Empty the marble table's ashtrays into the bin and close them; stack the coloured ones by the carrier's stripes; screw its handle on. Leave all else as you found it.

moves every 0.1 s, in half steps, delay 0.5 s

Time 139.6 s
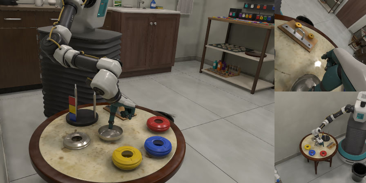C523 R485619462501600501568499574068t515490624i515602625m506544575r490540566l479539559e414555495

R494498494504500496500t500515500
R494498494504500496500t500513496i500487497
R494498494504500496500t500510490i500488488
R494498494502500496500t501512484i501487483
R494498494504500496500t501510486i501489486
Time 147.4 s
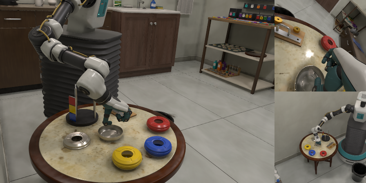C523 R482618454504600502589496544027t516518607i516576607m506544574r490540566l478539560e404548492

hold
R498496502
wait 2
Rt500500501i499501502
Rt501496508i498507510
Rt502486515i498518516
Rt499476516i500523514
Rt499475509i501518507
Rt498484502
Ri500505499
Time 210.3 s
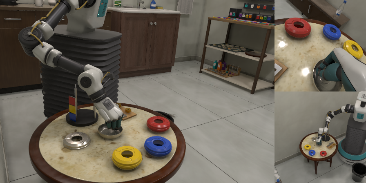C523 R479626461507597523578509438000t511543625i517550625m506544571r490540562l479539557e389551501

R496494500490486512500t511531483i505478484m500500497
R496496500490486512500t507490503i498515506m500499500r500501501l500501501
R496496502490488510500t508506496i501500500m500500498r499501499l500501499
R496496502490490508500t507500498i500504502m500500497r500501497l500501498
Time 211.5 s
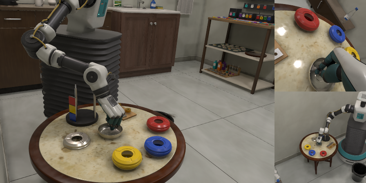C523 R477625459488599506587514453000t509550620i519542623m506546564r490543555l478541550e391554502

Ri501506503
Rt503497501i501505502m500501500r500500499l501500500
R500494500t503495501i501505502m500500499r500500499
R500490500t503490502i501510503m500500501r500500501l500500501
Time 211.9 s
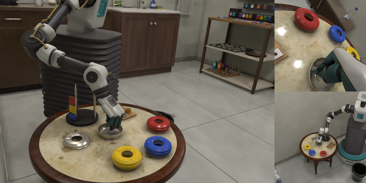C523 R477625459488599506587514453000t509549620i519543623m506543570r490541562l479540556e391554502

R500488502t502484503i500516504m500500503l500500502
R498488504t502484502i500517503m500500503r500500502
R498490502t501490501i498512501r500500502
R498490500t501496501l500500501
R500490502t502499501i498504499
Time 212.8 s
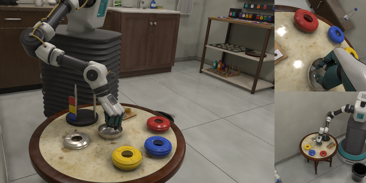C523 R477623459488599506587514452005t511531622i520560628m506544574r490540565l479539559e390552501

R500496502504504494500t501500500i499496499
R500494504510508488500t501505499i500492498m500500499r500500499l500500499
R500494504512510484500t501500500i499498499m500500501r499500500l500499500
R500494504512510484500t501505499i500495498m500500499r500500499l500500499
R500496504512510484500t501499501i499504501m500500501r500500501l500500501
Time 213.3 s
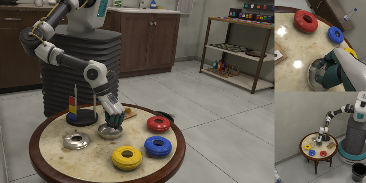C523 R477622459488599506587514453006t513532624i517562626m506544574r490540566l479539560e390551500

R502496504512512482500t501502500i500499500m500500499r501500500l501500500
R500496504512512482500t501505498i501495498m500500497r500500498l501500498
R500494504512510482500t500499501i500503501m500500501r499500500l501500500
R500494504512510486500i499505501m500500501r499500501
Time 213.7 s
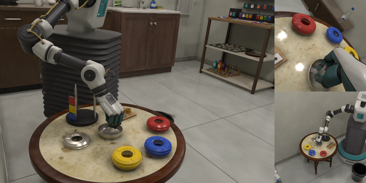C523 R477622459495599512586511449001t514534623i517556625m506544574r490540565l478539559e388548498

R500494504510508488500l500500501
hold
hold
hold
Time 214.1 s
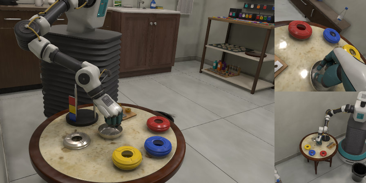C523 R478622460509597521582505443000t515535623i516555624m506544573r491540565l479539559e386544497

R500496502
hold
R500504504502500500500
R502512506504498498500
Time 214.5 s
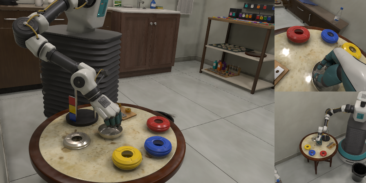C523 R479622461518595527579502439004t515533624i516560625m506544574r490540566l479539559e385541496

R502514506
R500510504500498500500
R498504504
hold
hold
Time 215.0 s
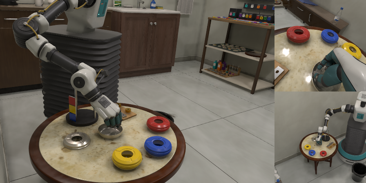C523 R479622461518595527579502439004t515533625i516560625m506544574r490540566l479539559e385542497

R500498504t500506500i500496501
R502498506
Rt500506500i501495500
Rt500505500i501493499
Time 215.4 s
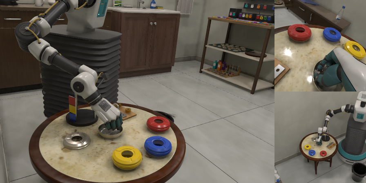C523 R479625461518594529580503440004t515533625i516560625m506544574r490540566l479539559e386546499

Rt500505500i501493499
Rt500506500
Rt500506499i501494498
Ri500497499
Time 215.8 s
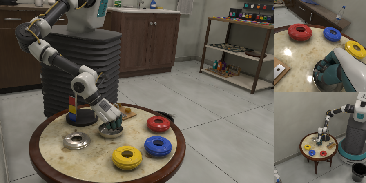C523 R479626462518594529580503440000t515537625i516558626m506544574r490540566l479539559e386547499

Rt501507497i501493497m500500499r500500499
R498494502t501510496i502489496m500500498r500500498l500500498
R498480500500498500500t501505497i501493498l500500499
R498464498498492502500t501494499i500506500m500499500r501500500
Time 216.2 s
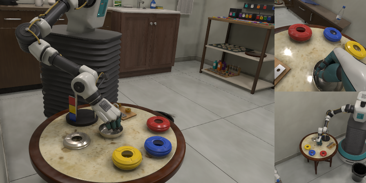C523 R480626462518594529580503440000t515542625i516552626m506544574r490540566l479539559e386547499

R502462502492478504500t501484500i499516500m500500502r500500501l500500501
R504470508486464508500t501484500i498520501r500500502
R506478510484454510500i498513500
R506482508484448510500
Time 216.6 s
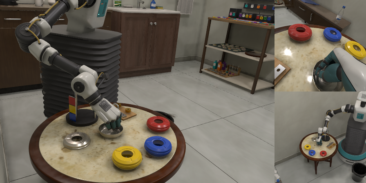C523 R480626462518594529580503440000t514542625i517552625m506544573r490540565l479539559e386547499

R506486508484446504500i500500499
R504490508486446500500
R500492504490446496500
R498494504492448494500
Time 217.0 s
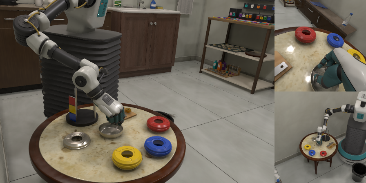C523 R480620462509596525590503456013t515528624i515568626m506544574r490540566l478539559e387539494

R498496504492446492500
R498496504492444492500
R500496502494444492500
R498496502494446492500
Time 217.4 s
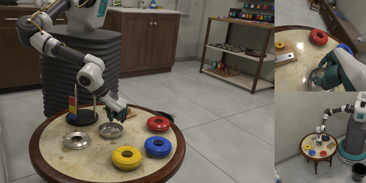C523 R481618463499599517599503488017t515525624i515569625m506544575r490540566l478539559e391539492

R498496504492446492500
R498496502492448492500
R498496502494452494500
R498496502494458494500
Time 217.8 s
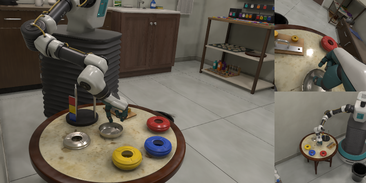C523 R480618463499599510595498531017t515524624i515569625m506544575r490540566l478539559e396543491

R498496502496472496500
R498496502
hold
hold
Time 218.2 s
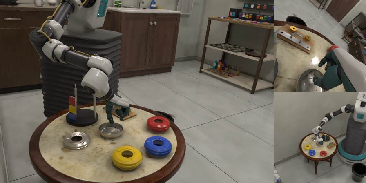C523 R481618463501600506579495561017t515524624i515569625m506544575r490540566l478539559e404549493

Rt500499500i500501500
Rt499493501i499509501
Rt499481502i499521502
Rt500472501i500530500
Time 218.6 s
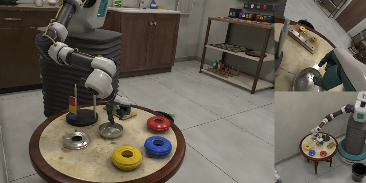C523 R481618463503600504565495576017t515524624i515569625m506544575r490540566l478539559e410551493

Rt501472498i501527497
Rt501480496i501517496
Rt500490497
hold
Ri500503499
hold
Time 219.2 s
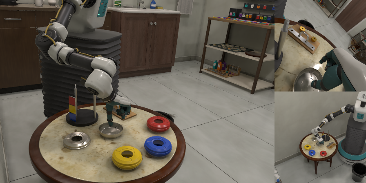C523 R481618463503600504565495576044t514508626i514589627m506544575r490540566l478539559e410551493

Rt500515501i500488501
Rt500517499i500488501
Rt500516496i500487499
Rt500512490i500490490
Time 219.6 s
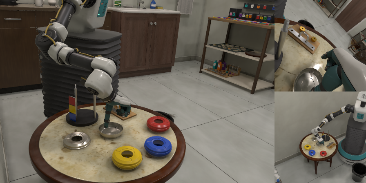C523 R481618463503600504565495576070t515488623i515603625m506544575r490540566l478539559e410551493

Rt501511484i501487482
Rt501511487i501489484
Rt501512492i501490491
Rt501507498i500497500
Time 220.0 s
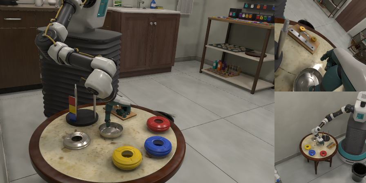C523 R481618463503600504565495576051t515502623i515592626m506544575r490540566l478539559e410551493

Rt500503499i500496499m500500498r500500499
Rt500502500i500495500m500499500r500500499
Ri501495499r500501500
Rm500500501r500500501
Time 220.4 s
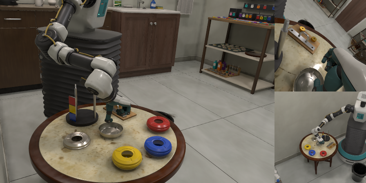C523 R481618463503600504565495576031t516515609i516578610m506544575r490540566l478539559e410551493

hold
Rt500501499i500497499m500500499r500500499
Rt501502499i500499500m500501500r500500499
Rt500501499i500498499m500500499
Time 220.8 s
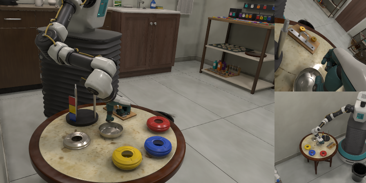C523 R481618463503600504565495576021t516522607i517572608m506544573r490540566l478539559e410551493

Ri500501500m500500501
Rr500500501
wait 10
R498498502
R498500502
R498504502
R500504502
R500506502
R498504502
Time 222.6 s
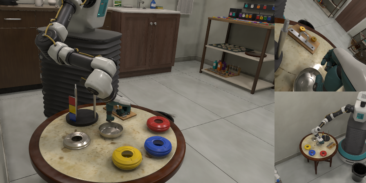C523 R481618463503600504565495576016t517524606i517569607m506543575r490540566l478539559e410551493

R498504502
R498504502
R500504502
R500504502
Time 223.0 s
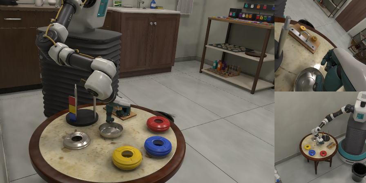C523 R480619463503600504565495576016t517524606i517569607m506543575r490540566l478539559e410552494

R500504502
R498506502
hold
R498500502
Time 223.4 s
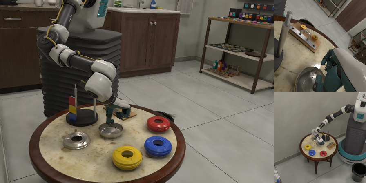C523 R480621463503600504565495576017t517524606i517569607m506543575r490540566l478539559e411553494

hold
hold
hold
R500496504506490496500
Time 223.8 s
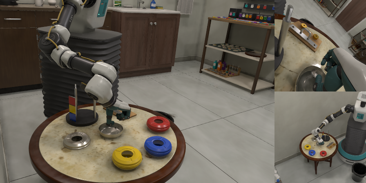C523 R481623463503600504565495576017t517524606i517569607m506543575r490540566l478539559e412555495

R500498504512482490500
R502504504516480486500
R502508504516480488500
R502514506512486492500
R500520506
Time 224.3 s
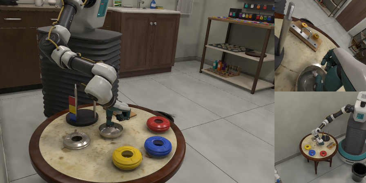C523 R480623463503600504565494576017t517524606i517569607m506543575r490540566l478539559e412555495

R498518504
R498512502
R498504502
Rt501500501
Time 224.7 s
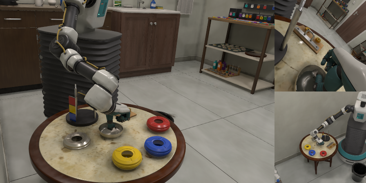C523 R481625464511598517552480583017t517524606i517569607m506543575r490540566l478539559e423556495

hold
hold
R500498506t501505500i501496500
R500500508i500496501
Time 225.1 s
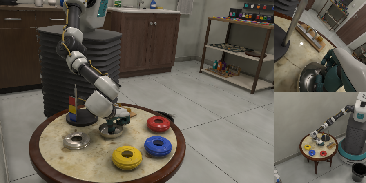C523 R481629464511598518551479583016t516525606i517569607m506543575r490540566l478539559e430556496

Ri500496501
R500500508t500500499i499500500m500500499
Rt500502499i500497498m500500497r500500498l501500499
Rt500503499r500500497l501500497
Ri501497499m500500497
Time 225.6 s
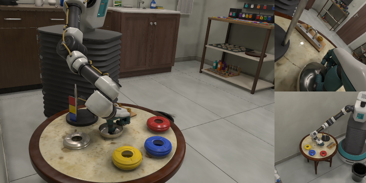C523 R482629464511598517551480583014t517526606i518567607m506543575r490540566l478539559e430556496

Rt500504499i500497499m500500497r500500497
Rm500500497r500500497l501500498
Rm500500497l501501498
Rt501503500i500498500m500500497r500500497l500501498
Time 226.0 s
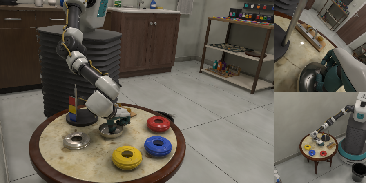C523 R482630464510598517551480583011t517528606i518564607m506543573r490540566l479539559e430557497

Rm500500497l500501498
Rt501501500r500501498
R498496506m500501499
R498494506i500499500m500500501r500501500l500500501
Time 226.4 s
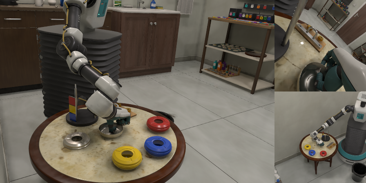C523 R482630464510598517551480583007t517531605i518562606m506543569r490540562l479539556e430557497

R498492504t500500501m500500503r500500502l500500502
R498492504l500499503
R498492504t500498501i500503501m500500506r500500503
Rm500500506
Rr500500502l500500502
Rr500500502
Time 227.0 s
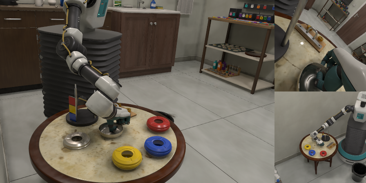C523 R482630465510598517551480583005t518532605i518561607m506544566r490541559l479540553e429557497

Rl500500502
Rr499500502l500500502
hold
R500494504r500500502
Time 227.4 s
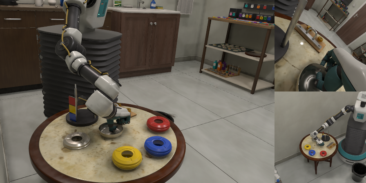C523 R482629465511598518551479583007t518531606i518563608m506543572r491541562l479539556e428557497

hold
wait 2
R498490504t499497500i499503500
R498484504
R498476504
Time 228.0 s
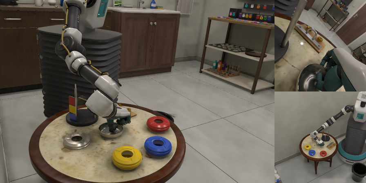C523 R482629465511598518551479583008t518530606i518564608m506543574r490541566l478539559e428557497

R498470502t500499500
R498466500
R498466498
R496478500
hold
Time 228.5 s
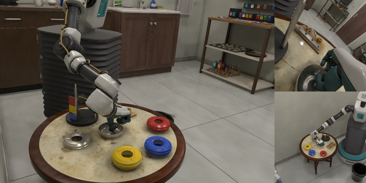C523 R482628465511598518551479583012t517528606i517567608m506544574r490541566l478540559e427557496

hold
R500494502
hold
hold
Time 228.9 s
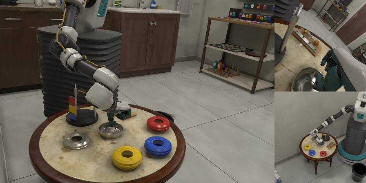C523 R482622465511598517551480583013t517527606i517567608m506544574r490541566l478540559e423555495

R498490502498516504500
R498486502494532508500
R498484504494544510500
R500484504496548510500
R498484502498550510500
R498486500500550510500
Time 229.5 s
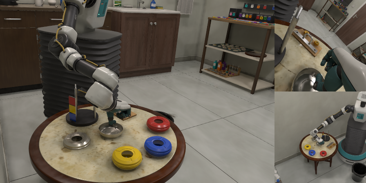C523 R482622464511598518551479583013t517527606i517567608m506544574r490541566l478540559e422555495

R496490500504550508500
R496492498506550506500
R494492498506550504500
R494492496506550504500
